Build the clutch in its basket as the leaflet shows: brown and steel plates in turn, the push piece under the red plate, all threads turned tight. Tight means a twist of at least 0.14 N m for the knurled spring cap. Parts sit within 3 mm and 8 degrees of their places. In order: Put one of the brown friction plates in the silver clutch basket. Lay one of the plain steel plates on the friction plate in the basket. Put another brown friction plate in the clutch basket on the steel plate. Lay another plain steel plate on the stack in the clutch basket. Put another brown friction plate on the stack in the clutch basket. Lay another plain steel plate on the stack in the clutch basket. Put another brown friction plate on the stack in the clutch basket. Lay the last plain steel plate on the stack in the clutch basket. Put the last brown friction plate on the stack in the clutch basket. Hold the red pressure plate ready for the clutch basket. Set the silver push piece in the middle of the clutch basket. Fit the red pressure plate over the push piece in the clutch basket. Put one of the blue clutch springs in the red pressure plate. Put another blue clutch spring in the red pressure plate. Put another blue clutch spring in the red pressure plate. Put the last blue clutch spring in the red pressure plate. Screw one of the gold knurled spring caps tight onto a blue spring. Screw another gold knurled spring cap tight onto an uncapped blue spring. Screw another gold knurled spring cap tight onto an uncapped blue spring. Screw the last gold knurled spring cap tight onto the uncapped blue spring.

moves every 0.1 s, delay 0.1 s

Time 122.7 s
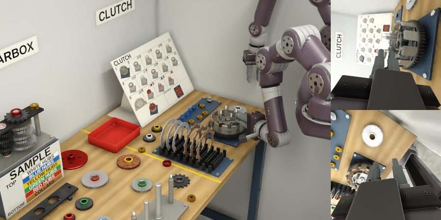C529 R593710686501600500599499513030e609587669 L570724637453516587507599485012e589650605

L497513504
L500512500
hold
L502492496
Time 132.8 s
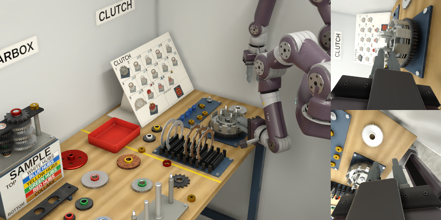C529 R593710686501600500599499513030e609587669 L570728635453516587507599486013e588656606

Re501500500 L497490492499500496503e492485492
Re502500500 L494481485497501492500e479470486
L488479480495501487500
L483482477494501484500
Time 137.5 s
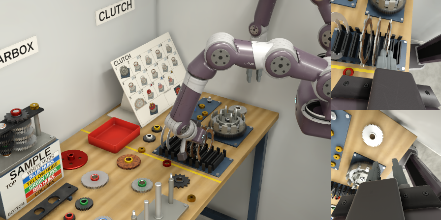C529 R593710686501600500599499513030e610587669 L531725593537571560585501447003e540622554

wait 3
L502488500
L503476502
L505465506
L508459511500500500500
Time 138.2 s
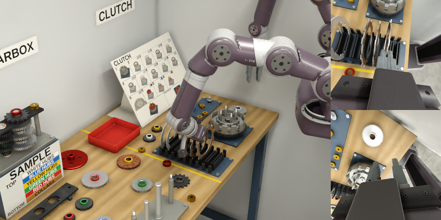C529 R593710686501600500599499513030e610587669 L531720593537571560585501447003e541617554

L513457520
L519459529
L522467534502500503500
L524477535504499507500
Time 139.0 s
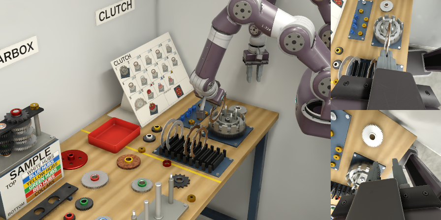C529 R593710686501600500599499513030e609587669 L545696614524572565584519449003e557592566

L515500514507498518500
L515501513507498518500
L515502513507498519500
L514503512508498519500
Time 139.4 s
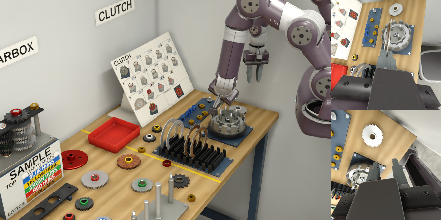C529 R593710686501600500599499513030e609587669 L551697621503569572577545454003e564590571

Re501500500 L513505512507499519500e505516521
L512506512507499518500
L512507512507498518500
L512508512508498519500
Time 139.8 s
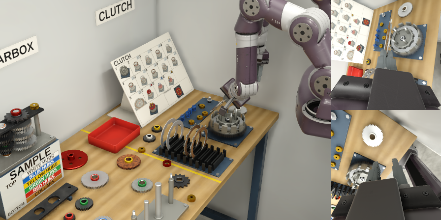C529 R593710686501600500599499513030e610587669 L557699627485560579563567461003e567596580

L513510511508498519500
L512512512508498519500
L512514512507499518500
L512515512507499518500
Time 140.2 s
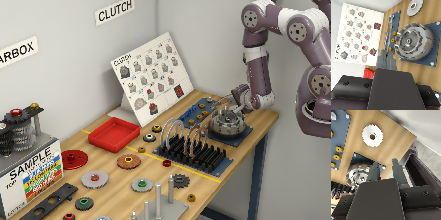C529 R593710686501600500599499513030e610587669 L562703632469545584543586470003e572610592

L511518512508498518500
L511522512508498518500
L510527510507499516500
L508531508505499513500
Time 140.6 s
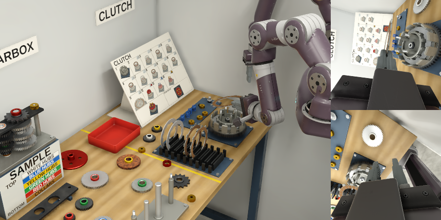C529 R593710686501600500599499513030e610587669 L566711638457526587519596480003e582630603

L505529504503499507500
L502524500
L501514498
hold
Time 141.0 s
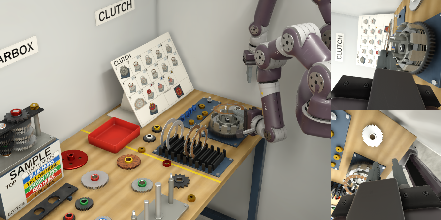C529 R593710686501600500599499513030e610587669 L568723641453516587507599485003e588648606

hold
hold
L500505499501501501500
L500511498502501501500
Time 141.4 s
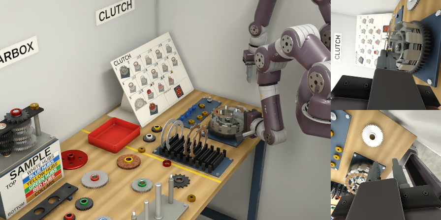C529 R593710686501600500599499513030e610587669 L568725640454517587507599485003e588649605

L500511498
L500507498500500500510
L501503499500500500500
hold
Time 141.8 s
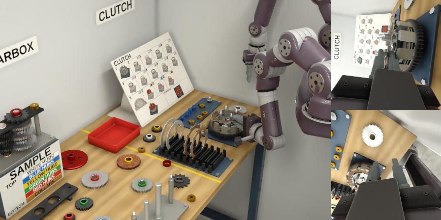C529 R593710686501600500599499513030e610587669 L567729640454515588506599486013e587654604

hold
L501499498
L503499493
L505499488
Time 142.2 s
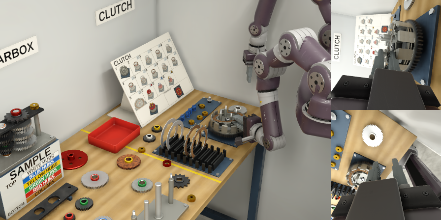C529 R593710686501600500599499513030e610587669 L568729640454515588506599486013e587654604

L507498486
L507497487
L505498491
hold
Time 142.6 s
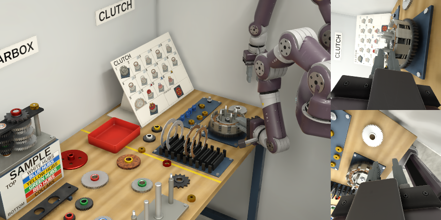C529 R593710686501600500599499513030e610587669 L570728635454515588506599486013e588655603

hold
L500499499
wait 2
L501499498
L501500498e497501502
Le498502502
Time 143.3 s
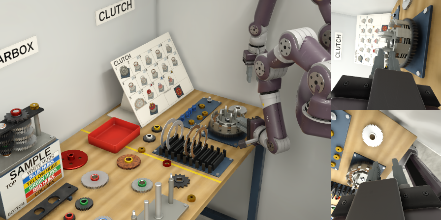C529 R593710686501600500599499513030e610587669 L570728635454515588506599486013e588655603

L500499498
hold
hold
L496490495498500497503
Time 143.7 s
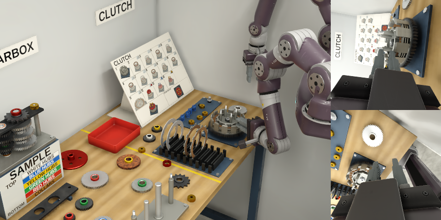C529 R593710686501600500599499513030e610587669 L570728634454515588506599486013e587656604

L490481490496500493500
L480477487494499489500
L472480486492499486500
L469482487491499484500
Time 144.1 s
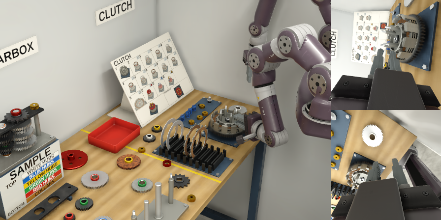C529 R593710686501600500599499513030e610587669 L566723631456524586515597481016e579645601

L470485488490499484500
L472488488490499484500
L473490489490499484500
L474491489490499484500
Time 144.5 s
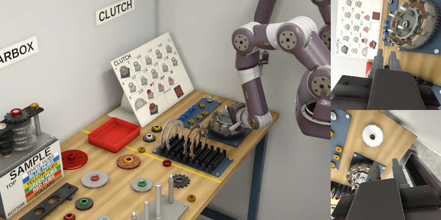C529 R593710686501600500599499513030e610587669 L553716626462545581537587469016e564624589

L474492490490499484500
L475493490490499484500
L475493490490499484500
L476493490490499484500
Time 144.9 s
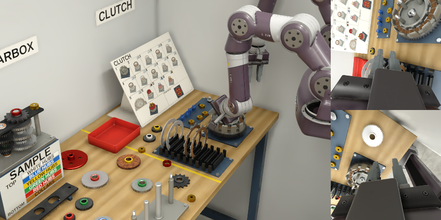C529 R593710686501600500599499513030e610587669 L542713622474563573556571458016e559608579

L476493490490499484500
L476494489490499484500
L475495489490499483500
L474496489490499483500
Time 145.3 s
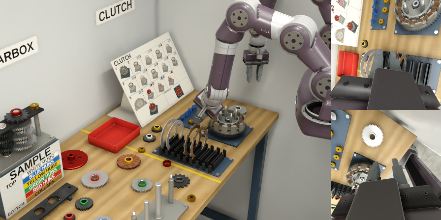C529 R593710686501600500599499513030e610587669 L532711618489577563571550451016e556600573

L473496489490500484500
L471497489489500484500
L468498487489499484500
L465503486489498484500
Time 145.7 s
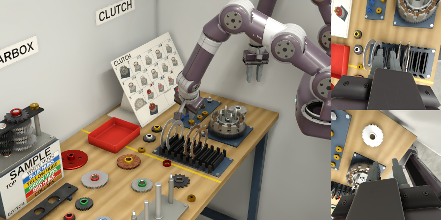C529 R593710686501600500599499513030e610587669 L519709614507585552580526446016e551602570

L465508487490499486500
L473516491493499491500
L483520496497499496500
L494514499
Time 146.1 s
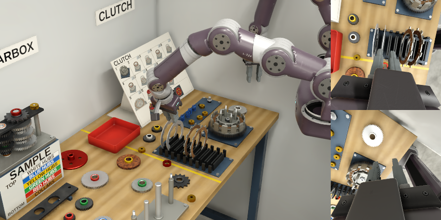C529 R593710686501600500599499513030e610587669 L505712610523588540584503446016e543619569

L500505500500500500500
hold
hold
hold
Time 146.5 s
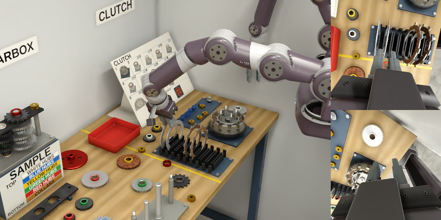C529 R593710686501600500599499513030e610587669 L503716610524589540584501446016e542625569

hold
hold
L502499500
hold
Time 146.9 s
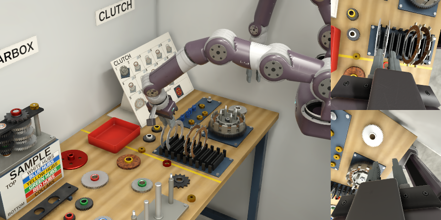C529 R593710686501600500599499513030e610587669 L503716610524589540584501446016e542624569

hold
hold
L503508504
L505517507500499501500
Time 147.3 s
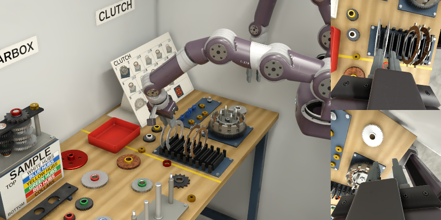C529 R593710686501600500599499513030e610587669 L503716610524589540584501446016e542624569

L506518508
L505513506
L503507502500500500500
hold
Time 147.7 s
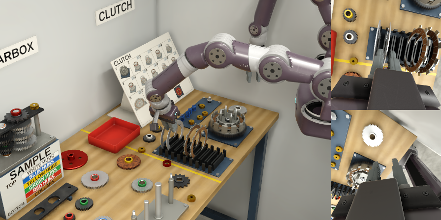C529 R593710686501600500599499513030e610587669 L505723613523589540585502447016e542629571

L501499499
L501499499500500500484
hold
hold
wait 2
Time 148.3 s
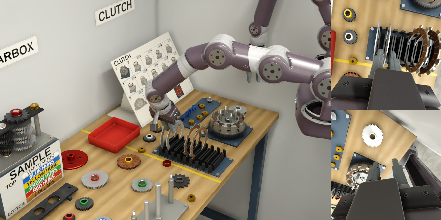C529 R593710686501600500599499513030e610587669 L505723613524589540585501447016e542629572

hold
hold
hold
L502488500
L503476502
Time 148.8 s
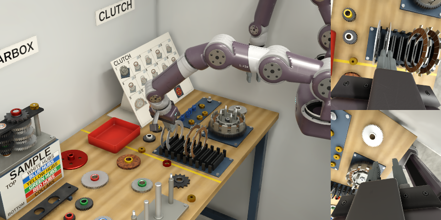C529 R593710686501600500599499513030e610587669 L505723613524589540585501447002e542629572

L507465505502500503500
L512462509504501507500
L519465514507501511500
L525472517510501514500
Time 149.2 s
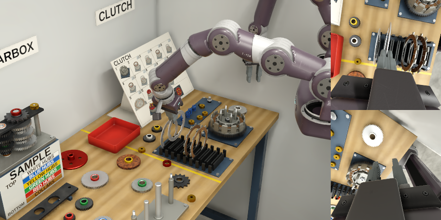C529 R593710686501600500599499513030e610587669 L507711616519589542584507447002e545616572

L528481517511501516500
L529488516511502517500
L529493514510502516500
L529497513510502516500
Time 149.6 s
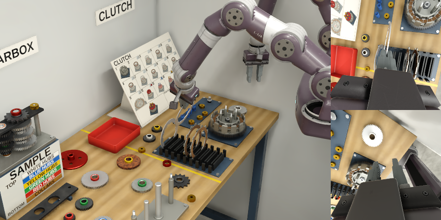C529 R593710686501600500599499513030e610587669 L518703623500584554579533448002e555599574

L528500511511501517500
L527501510511501517500e510502511
L526502508510501517500e507507513
L526503508510501517500e505514517
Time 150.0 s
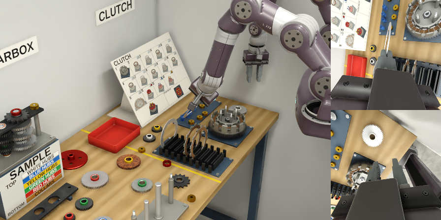C529 R593710686501600500599499513030e610587669 L530703628483574566567557453002e561596578

L527505508510501517500
L527505508510501518500
L528507507510501517500
L529508507510502517500
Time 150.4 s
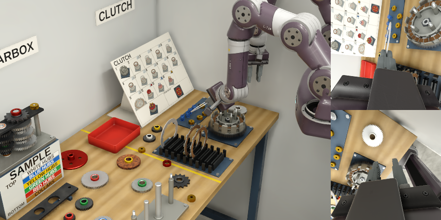C529 R593710686501600500599499513030e610587669 L541705632468558575550578461002e564604586

L530509508511502517500
L531510509511502517500
L533513509511501517500
L535516509510501516500
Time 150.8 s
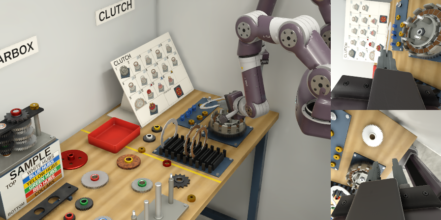C529 R593710686501600500599499513030e610587669 L554710636458537583528592473002e570621597

L532519508509501513500
L526523506507501510500
L516524502504501505500
L506522500
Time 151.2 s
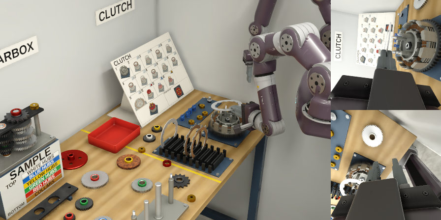C529 R593710686501600500599499513030e610587669 L566718640454518587509598484002e584643608

L500513499500500500500
hold
hold
hold
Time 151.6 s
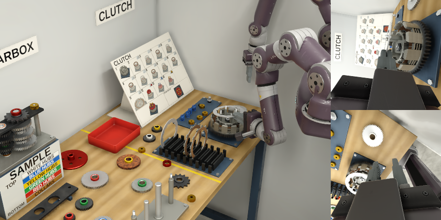C529 R593710686501600500599499513030e610587669 L567725640454516587507599485002e586650608

hold
L501499498
L500499498
hold
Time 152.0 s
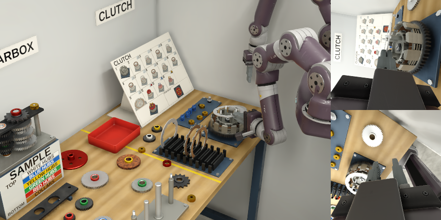C529 R593710686501600500599499513030e610587669 L568724640454517587507599485002e586650608

hold
hold
L501505498501500501500
L501510498
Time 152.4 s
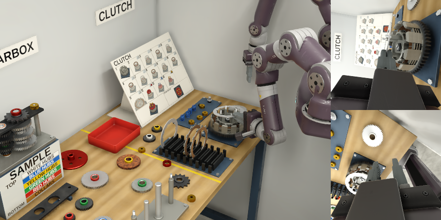C529 R593710686501600500599499513030e610587669 L567725640454517587507599485002e586650608

L501510498501499501500
L501507498500499501511
hold
L501500498
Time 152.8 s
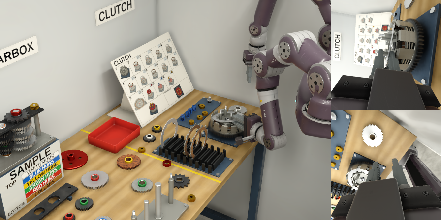C529 R593710686501600500599499513030e610587669 L568729640453515587506599486013e587655607

L503499494
L506499489
L507498486
L507497487
